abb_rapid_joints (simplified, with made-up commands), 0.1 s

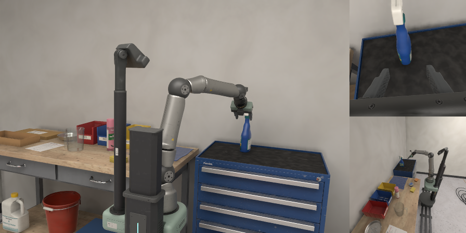R joints 32 6 -4 92 34 44 131, 561 -271 1196, 73 -6 -68, -7 -100 0, 67. Torso joints 442. Base. Camera -1152 -509 1446, 92 35 -15, 36 -93 3
MoveAbsJ [32.2,6.5,-4.0,92.1,34.1,44.3,131.3], v10, fine, tool0;
g_MoveTo 67.4;
Set_torso [441.7];
Set_base [0.0,0.0,0.0];

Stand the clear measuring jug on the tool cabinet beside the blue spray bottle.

MoveAbsJ [35.1,1.7,-5.8,100.3,38.0,45.4,123.7], v400, fine, tool0;
g_MoveTo 64.4;
